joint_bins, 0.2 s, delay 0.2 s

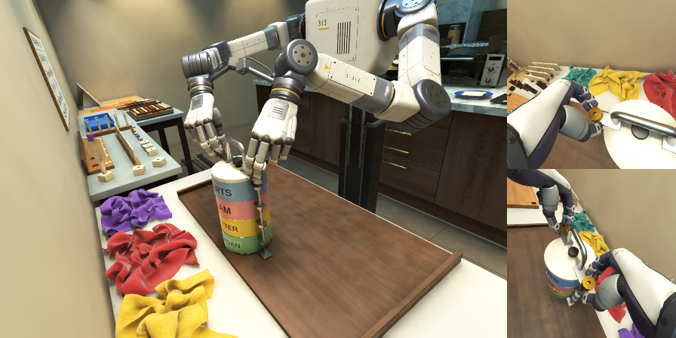R joints 79 20 -83 69 84 -51 17, 666 14 251, -16 22 -96, 83 56 -1, 28, tips 15 25 124, 24 68 125, 6 68 125, -10 40 62, -21 39 56. L joints 50 23 -36 88 18 -87 68, 692 181 253, 15 -24 -96, -85 -53 0, 28, tips 16 -25 124, 24 -68 126, 6 -68 125, -10 -41 58, -22 -40 52. Torso joints 800. Base. Camera 1019 556 488, -58 -69 -43, -73 68 -10

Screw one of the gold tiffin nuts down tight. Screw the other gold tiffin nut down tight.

128 128 129 127 130 127 126 74 128 128 128 128 128 128 128 128 128 128 128 129 128 128 129 128 128 128 128 128 128 129 75 128 128 128 128 128 128 128 128 128 128 128 128 128 129 128 128 128 128 128
